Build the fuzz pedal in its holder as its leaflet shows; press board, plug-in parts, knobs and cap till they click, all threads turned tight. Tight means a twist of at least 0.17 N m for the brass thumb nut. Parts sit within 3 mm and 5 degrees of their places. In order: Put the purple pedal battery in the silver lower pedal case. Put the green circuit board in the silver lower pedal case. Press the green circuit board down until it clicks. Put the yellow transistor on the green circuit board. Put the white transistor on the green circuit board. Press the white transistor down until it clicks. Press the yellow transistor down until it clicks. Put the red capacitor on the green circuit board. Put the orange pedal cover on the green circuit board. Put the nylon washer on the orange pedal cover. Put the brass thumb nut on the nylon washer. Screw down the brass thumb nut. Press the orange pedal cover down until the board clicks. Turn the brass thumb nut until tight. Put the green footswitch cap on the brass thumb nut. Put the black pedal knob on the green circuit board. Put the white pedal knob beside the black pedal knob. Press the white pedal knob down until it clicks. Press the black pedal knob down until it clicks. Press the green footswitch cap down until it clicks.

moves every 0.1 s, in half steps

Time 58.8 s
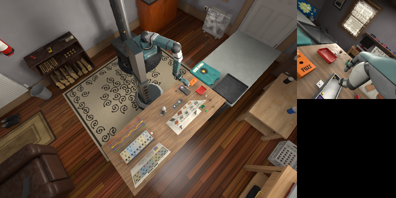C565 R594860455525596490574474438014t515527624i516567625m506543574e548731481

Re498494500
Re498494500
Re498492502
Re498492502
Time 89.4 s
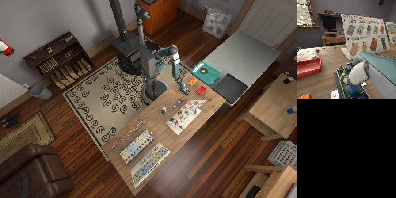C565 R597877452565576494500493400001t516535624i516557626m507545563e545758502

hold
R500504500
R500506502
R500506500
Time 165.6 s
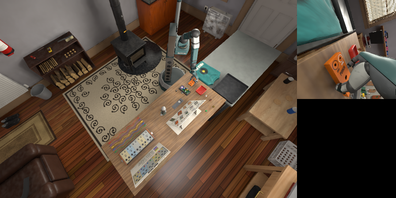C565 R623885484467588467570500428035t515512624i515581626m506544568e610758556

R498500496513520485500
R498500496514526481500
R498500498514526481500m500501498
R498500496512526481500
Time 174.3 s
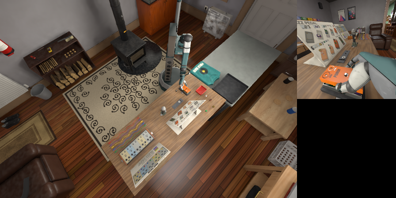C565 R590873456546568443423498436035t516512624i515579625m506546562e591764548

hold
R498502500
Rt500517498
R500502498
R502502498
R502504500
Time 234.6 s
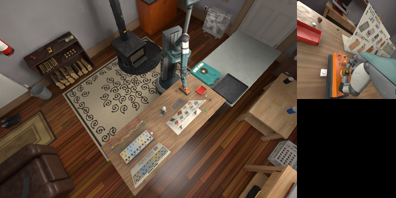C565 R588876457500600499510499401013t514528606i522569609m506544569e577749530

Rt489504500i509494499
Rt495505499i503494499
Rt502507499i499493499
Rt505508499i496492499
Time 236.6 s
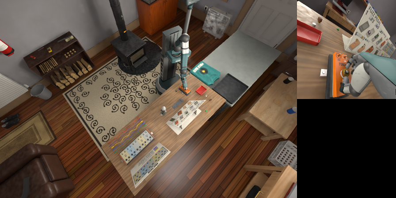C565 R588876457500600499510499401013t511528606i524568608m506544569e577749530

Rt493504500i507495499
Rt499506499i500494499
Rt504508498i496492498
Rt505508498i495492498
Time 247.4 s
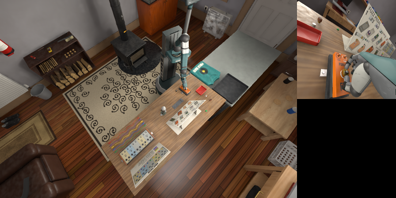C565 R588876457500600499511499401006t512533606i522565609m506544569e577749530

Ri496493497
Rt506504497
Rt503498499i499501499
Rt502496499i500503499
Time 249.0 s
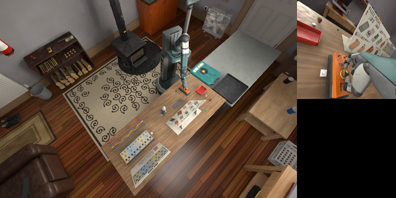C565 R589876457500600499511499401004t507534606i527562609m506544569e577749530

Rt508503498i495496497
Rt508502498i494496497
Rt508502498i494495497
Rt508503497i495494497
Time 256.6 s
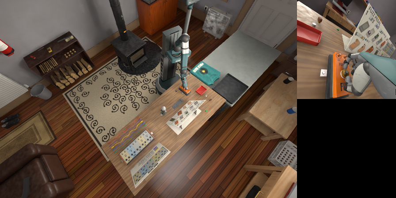C565 R589876457500600499511499401003t506535606i528562609m506544569e577749530

Rt506502499i496495498
Rt507502498i495496497
Rt507502498i494496497
Rt508502498i494495497
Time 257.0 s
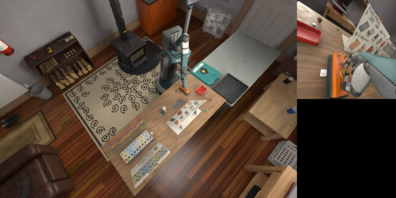C565 R589876457500600499511499401006t511533606i525564609m506544569e577749530

Rt507503498i495494497
Rt506503498i496494497
hold
Rt502497499i498501499
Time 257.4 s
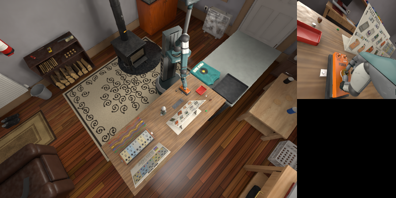C565 R589876457500600499510499401008t516531606i518565609m506544569e577749530

Rt502496499i500504499
Rt500496500i501504500
Rt495498500i505502500
Rt490501500i510499500
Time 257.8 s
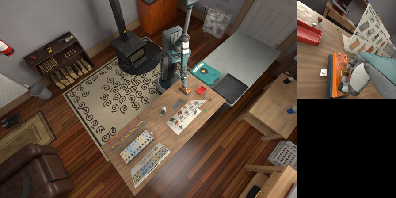C565 R589876457500600499511499401014t516528606i519569608m506544569e577749530

Rt487503500i512496500
Rt491504500i509495500
Rt497505500i503494499
Rt502507499i497492498
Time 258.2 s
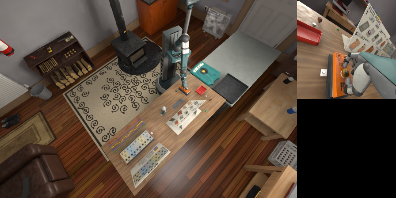C565 R589876457500600499511499401007t504531606i531564608m506544569e577749530

Rt505508499i495492498
Rt505505499
Rt505503499i496495498
Rt506502499i496496498
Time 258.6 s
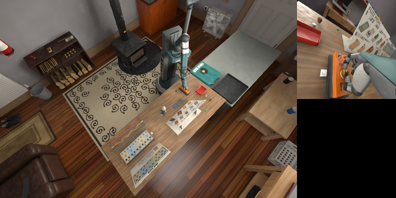C565 R589876457500600499511499401003t507535606i528561609m506544569e577749530

Rt506502498i495496497
Rt507502498i494496497
Rt507502498i494496497
Rt507502498i494495497
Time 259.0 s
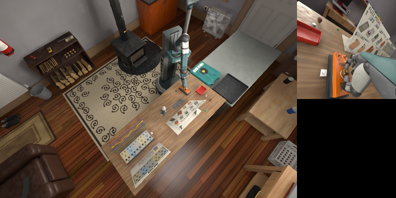C565 R589876457500600499511499401006t511533606i523565609m506544569e577749530

R500506500t507503498
Rt506503498i497493498
Rt503498499i498499499
Rt502497499i499503499
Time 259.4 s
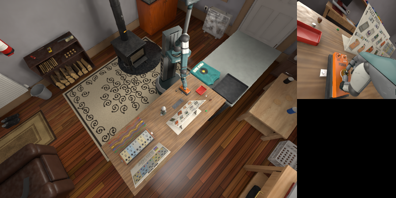C565 R588876457500600499510499401009t516531606i517565609m506544569e577749530

Rt501496500
Rt498497500i504503500
Rt492499500i508500500
Rt488502500i512497500
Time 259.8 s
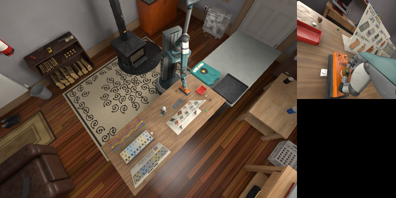C565 R589876457500600499511499401014t515528606i521568608m506544569e577749530

Rt488503500i510495500
Rt494505500i505494500
Rt500506499i499493499
Rt505508499i496492498
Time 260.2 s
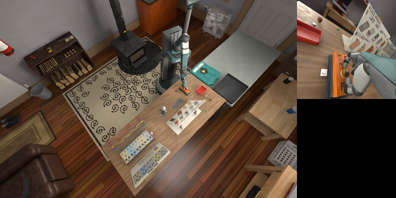C565 R589876457500600499511499401006t504532606i530562608m506544569e577749530

Rt506506499i496494498
hold
Rt505503499i496496498
Rt506502499i495496498
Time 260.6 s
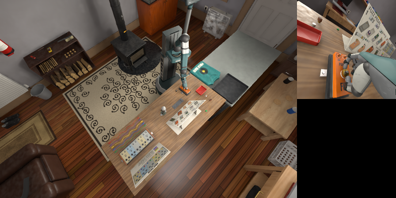C565 R589876457500600499511499401003t507535606i528562609m506544569e577749530

Rt507502499i494496498
Rt508502498i494496497
Rt508502498i494495497
Rt507502498i495494497
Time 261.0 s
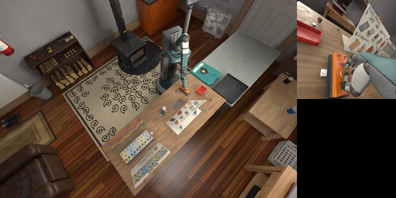C565 R589876457500600499511499401006t512533606i522565609m506544569e577749530

Rt506503498i496493497
Rt504498500i498498499
Rt503497499i499501499
Rt502496499i500504499
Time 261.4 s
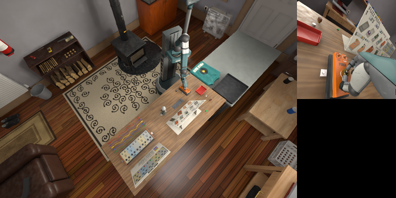C565 R589876457500600499510499401009t517531606i518566609m506544569e577749530

Rt499497500i502503500
Rt493499500i506501500
Rt489501501i511498500
Rt487503501i511495500
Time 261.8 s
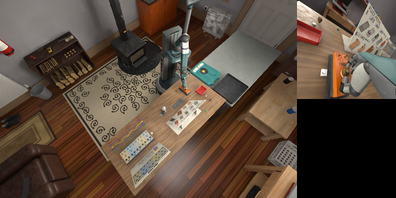C565 R589876457500600499511499401013t512528606i523568609m506544569e577749530

Rt492504500i508495499
Rt498505499i501494499
Rt504507498i497492498
Rt505508498i495492498
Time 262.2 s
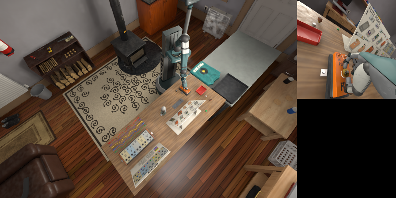C565 R589876457500600499511499401004t505534605i530562608m506544569e577749530

Rt505505500i496494499
Rt505503499i496495498
Ri495496498
Rt506502498i494496497
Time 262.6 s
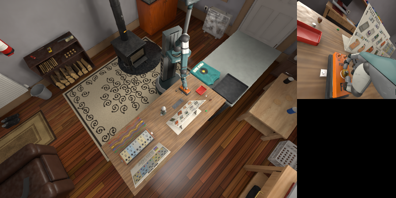C565 R589876457500600499511499401004t508534606i528562609m506544569e577749530

Rt507502498i494496497
Rt508502498i495495497
Rt508502498i495494497
Rt507503498
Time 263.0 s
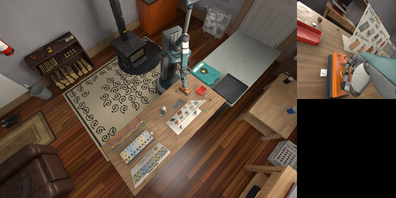C565 R589876457500600499511499401007t513533606i521565609m506544569e577749530

Rt506503498i497493497
Rt503498500i498500499
Rt502496499i499503499
Rt501496500i501504500
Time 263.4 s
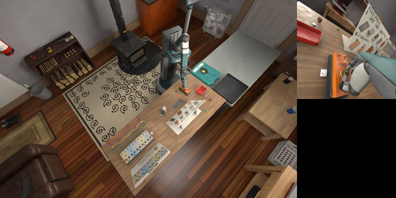C565 R589876457500600499511499401010t517530606i517566608m506544569e577749530

Rt497497500i505502500
Rt491500500i509499500
Rt488502500i512496500
Rt489504500i509495500
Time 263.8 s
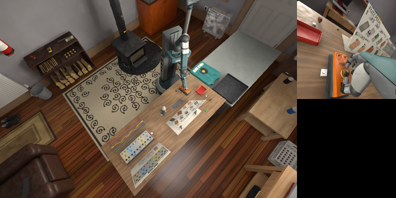C565 R589876457500600499511499401012t510528606i526567609m506544569e577749530

Rt495505500i504494499
Rt501507499i498493498
Rt505508499i496492498
Rt506506499i496494498
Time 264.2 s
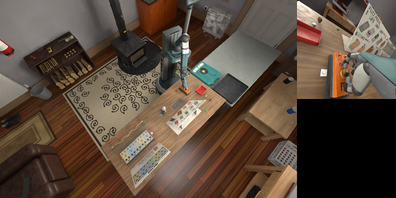C565 R589876457500600499511499401003t506535605i529561608m506544569e577749530

Rt505503499i496495498
Ri495496498
Rt506502499i495496498
Rt507502498i494496497
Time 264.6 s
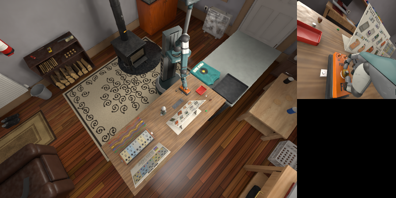C565 R589876457500600499511499401004t508534606i527563609m506544569e577749530

Rt508502498i494496497
Rt508502498i494495497
Rt508502498i495494497
Rt507503498
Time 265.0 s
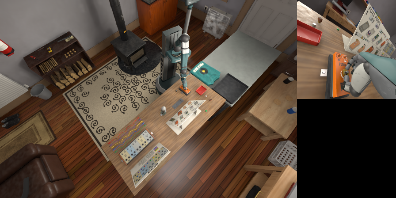C565 R589876457500600499511499401007t513533606i520566609m506544569e577749530

Rt505497500i498499499
Rt503496500i499502499
Rt502496500i500504500
R498502500t498497500i503503500
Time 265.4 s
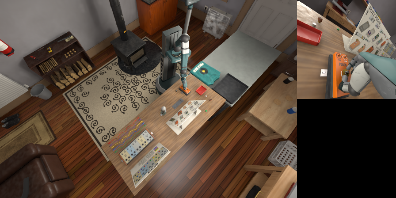C565 R589876457500600499511499401012t517529606i517567608m506544569e577749530

Rt493499500i508501500
Rt488501500i511497500
Rt488503500i511495500
Rt493504500i506494500
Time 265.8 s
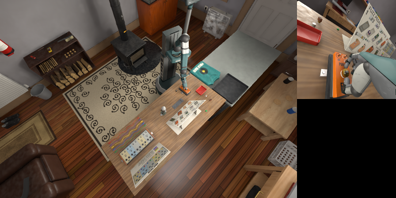C565 R589876457500600499511499401011t507529606i528566609m506544569e577749530

Rt499506500i500494499
Rt504508499i496493498
Rt505508499i495493498
Rt505504499i496495498
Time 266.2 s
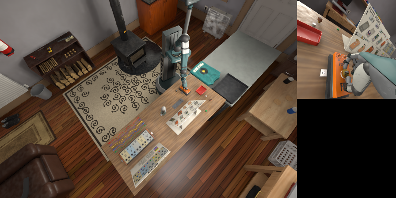C565 R589876457500600499511499401003t506535606i529561608m506544569e577749530

Rt505503499
Rt506502498i495495497
Rt508502498i495496497
Rt509502498i494496497
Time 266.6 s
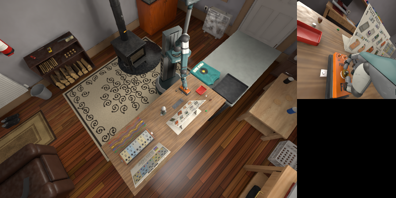C565 R589876457500600499511499401004t507534606i526563609m506544569e577749530

Rt509502498i494495497
Rt509502498i494494497
Rt509503498
hold
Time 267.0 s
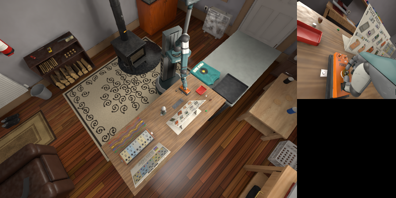C565 R589876457500600499511499401007t512532606i519566610m506544569e577749530

Rt505497499i498501498
Rt504496499i499503498
R496502500t502496500i501503499
Rt495498500i505502500
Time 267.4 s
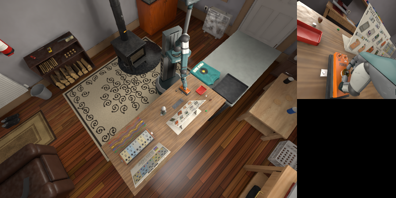C565 R589876457500600500511500401012t517528605i518568608m506544569e577749530

Rt490500500i510499500
Rt487502500i511496500
Rt491503500i509495500
Rt497505500i503494500
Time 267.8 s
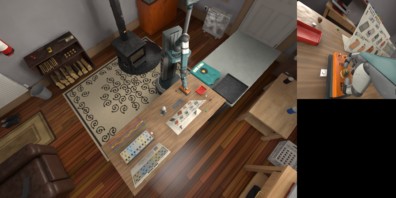C565 R589876457500600499511499401010t505529606i530565608m506544569e577749530

Rt502507499i497493498
Rt505508499i495492498
Rt505505499
Rt505504499i496495498
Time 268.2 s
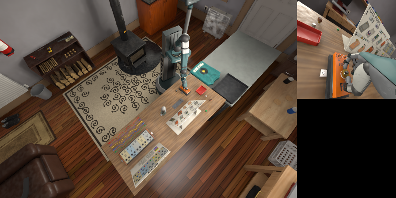C565 R589876457500600499511499401003t506535606i529562609m506544569e577749530

Rt505503499i495495498
Rt506503498i494496497
Rt507502498i494496497
Rt508502498i495496497
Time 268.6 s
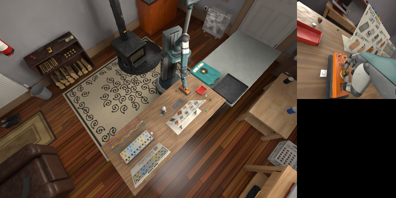C565 R589876457500600499511499401005t509534606i525564609m506544569e577749531

Rt508503498i495495498
Rt508503497i496494497
Ri496494497
Rt505498499i497500499
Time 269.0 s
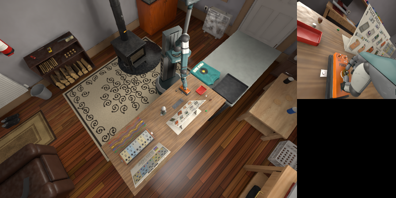C565 R589876457500600499511499401008t513532606i519565609m506544569e577749530

Rt505496499i499503499
Rt503496500
Rt498497500i504503500
R498500500t492500500i508500500
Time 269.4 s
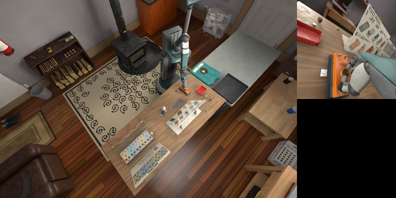C565 R589876457500600499511499401013t517528606i519568608m506544569e577749530

Rt488502500i511497500
Rt488503500i510495500
Rt494504500i505494500
Rt500506499i499493499
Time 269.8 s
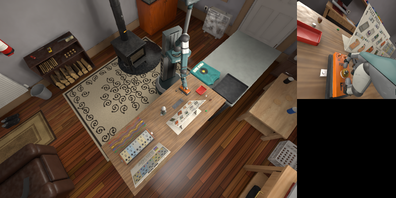C565 R589876457500600499511499401008t504530606i530564608m506544569e577749531

Rt505508499i496492498
Rt506506499i496494498
Ri496495498
Rt505503499i495495498
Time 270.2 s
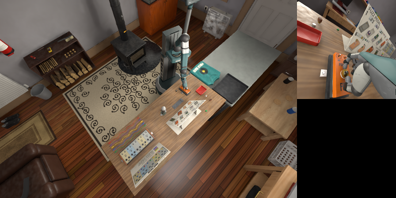C565 R589876457500600499511499401003t507535606i529562609m506544569e577749531

Rt505503498i495495497
Rt506502498i494495497
Rt507502498i494495497
Rt507502498i494495497
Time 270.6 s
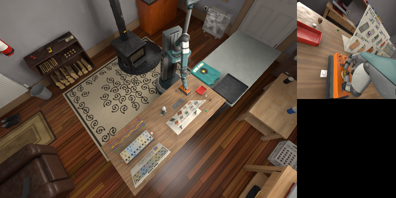C565 R589875457500600499511499401005t511534606i524564609m506544569e577749531

Rt507502498i495495497
R492506501t507503498i496494497
Rt503497500i496500500
Rt501495501i498503501
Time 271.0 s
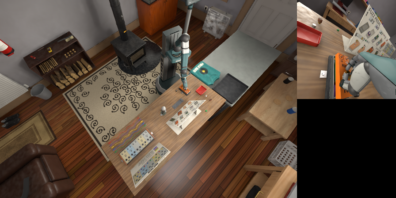C565 R589875457500600499511499401004t518534605i519564607m506544569e577749531

Rt500493501i499505501
Rt498496500i501504501
Rt493498500i505501500
R498504502t489500501i510498501
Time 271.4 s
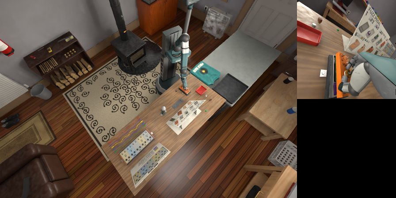C565 R589876457500600499511499401013t516528605i520568608m506544569e577749531

Rt487502500i511496500
R500502500t491504500i507495500
Rt498506499i501494499
Rt504508499i497492498
